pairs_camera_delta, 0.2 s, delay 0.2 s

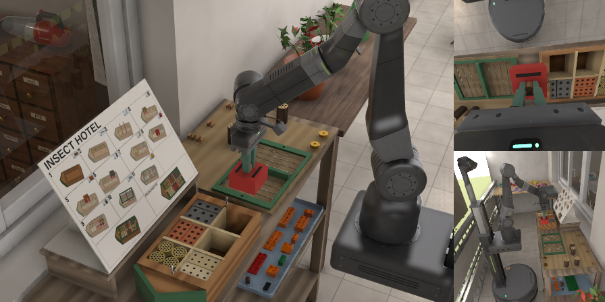R 56 37 1631, 1 81 58, -47 52 -72, 14. Base. Camera 1995, 0 -82 -58

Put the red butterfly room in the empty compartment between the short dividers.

position x=-41 y=+52 z=-72 rotation rx=-0.5 ry=-0.7 rz=+0.1 grip=-14 | base forward=+0 left=+0 turn_left=+0.0
